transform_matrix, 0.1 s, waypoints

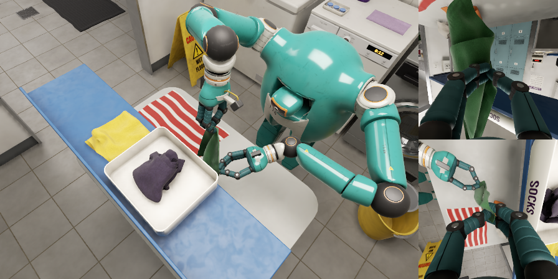R 528 -43 1233, 17 9 -98, 99 -1 17, 0, tips 0 -3 143, 12 3 146, -12 1 145. L 515 8 1024, 83 -50 -25, 52 86 -1, 0, tips 0 6 146, 12 -5 147, -12 -7 148. Base. Camera 846 239 1809, -41 -37 -83, -70 72 2
right matrix: -0.002 0.986 0.169 0.528 0.995 -0.014 0.094 -0.043 0.096 0.168 -0.981 1.233; gripper: 0.000; thumb: 0.000 -0.003 0.143; index: 0.012 0.003 0.146; middle: -0.012 0.001 0.145
left matrix: -0.221 0.518 0.827 0.515 0.124 0.855 -0.503 0.008 -0.967 -0.008 -0.253 1.024; gripper: 0.000; thumb: 0.000 0.006 0.146; index: 0.012 -0.005 0.147; middle: -0.012 -0.007 0.148
base: 0.000 0.000 0.000

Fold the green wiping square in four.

right matrix: -0.002 0.985 0.170 0.527 0.995 -0.014 0.094 -0.043 0.095 0.169 -0.981 1.234; thumb: 0.000 0.023 0.126; index: 0.012 -0.021 0.132; middle: -0.012 -0.019 0.133
left matrix: -0.220 0.518 0.826 0.515 0.124 0.855 -0.503 0.008 -0.968 -0.008 -0.252 1.024; thumb: 0.000 -0.023 0.129; index: 0.012 0.018 0.135; middle: -0.012 0.018 0.135
